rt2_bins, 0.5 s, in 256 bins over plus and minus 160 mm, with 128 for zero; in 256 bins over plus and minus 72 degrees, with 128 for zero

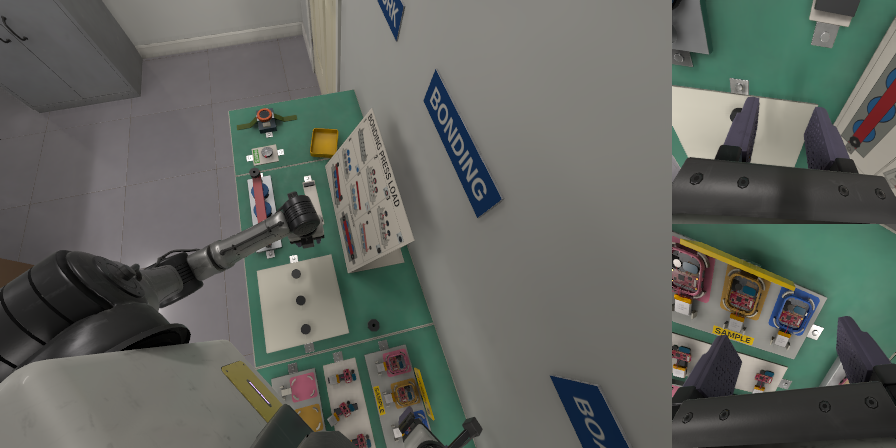R 160 -264 117, 18 -6 -98, -7 -100 5, 94. L 334 261 95, -1 0 -100, 79 -62 0, 46. Base. Head 41 69. Camera 202 37 845, 27 24 -93, 65 -76 0

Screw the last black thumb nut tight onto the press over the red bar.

0 128 128 128 128 128 128 0 110 31 117 129 127 57 129 128 128 128 128 128
